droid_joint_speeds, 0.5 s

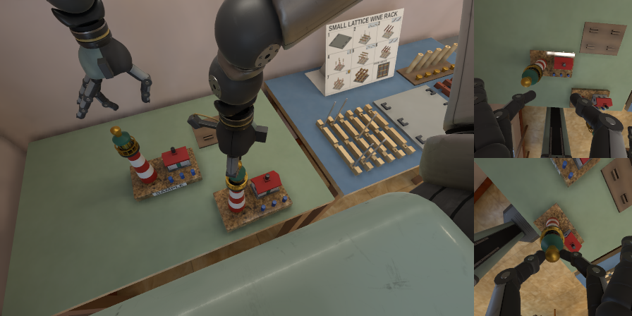R joints 130 29 -118 136 -61 20 -134, 366 -119 1099, 0 0 -100, 84 -54 0, 20, tips 0 -21 145, 23 102 130, 0 17 146, -23 102 130. L joints 130 8 -129 85 -62 41 -107, 585 76 1165, 0 1 -100, 0 -100 -1, 55, tips 0 37 145, 23 -102 129, 0 -36 147, -23 -103 129. Torso joints 817. Base. Head -21 57. Camera 121 -25 1530, 50 -19 -84, -36 -93 0

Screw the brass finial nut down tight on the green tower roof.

[-0.08, 0.04, 0.10, 0.01, -0.10, -0.02, 2.16, 0.97, 0.000, 0.010, -0.005, 0.000, -0.018, 0.014, 0.000, -0.016, -0.007, 0.000, -0.019, 0.014, 0.00, 0.00, 0.00, 0.00, 0.00, 0.00, 0.00, 0.56, 0.000, 0.000, 0.000, 0.000, 0.000, 0.000, 0.000, 0.000, 0.000, 0.000, 0.000, 0.000, -0.001, 0.000, 0.000, 0.000, 0.00, 0.00]
